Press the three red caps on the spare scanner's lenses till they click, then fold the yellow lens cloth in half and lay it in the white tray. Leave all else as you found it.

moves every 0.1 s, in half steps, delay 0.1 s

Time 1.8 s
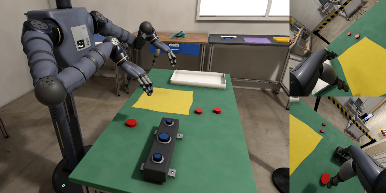C526 R491593451500600500595500468096t515488623i521606624m504606625r487607622l472604602e425565393 L524589526500600500405500532096t515512623i521394624m504394625r487393622l472396602e485575605

hold
B500500497
B499500489
B499500477
B498500465
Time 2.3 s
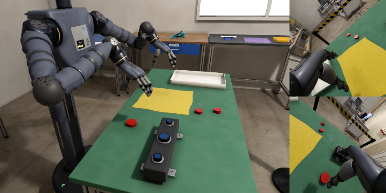C526 R490593450500600500594500467096t515488623i521606624m504606625r487607622l472604602e423565393 L524589525500600500406500533096t515512623i521394624m504394625r487393622l472396602e486575604

R498500497 L499500496 B498500454
R498500497 L499500496 B498500445
B497500437
R499500498 B496500431
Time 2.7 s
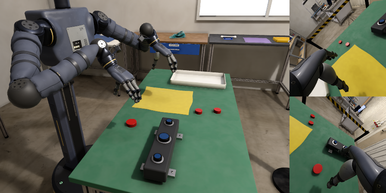C526 R477593436500600500588500453096t515488623i521606624m504606625r487607622l472604602e406565390 L523589505500600500412500547096t515512623i521394624m504394625r487393622l472396602e495575592

L497498500 B496500425
L497498500 B497500422
B497500420
B496500420
